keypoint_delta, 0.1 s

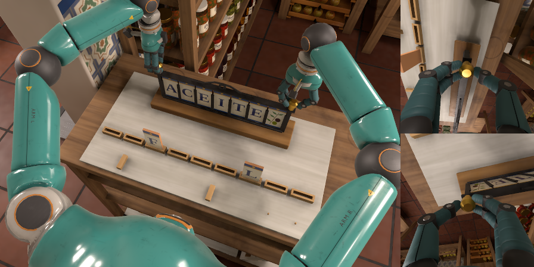R 248 742 530, 0 100 0, -87 0 49, 18, tips 0 -19 145, 12 16 146, -12 17 146. L -149 742 682, 0 100 1, 25 -1 97, 18, tips 0 18 145, 12 -17 146, -12 -16 146. Base. Camera 941, -2 86 50, 100 2 0

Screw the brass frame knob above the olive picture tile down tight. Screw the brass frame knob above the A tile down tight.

R500500500479499499521499501t500518492i500489496m500487495 L499500500506500480494500518t500477489i500519492m500518493 B500500500
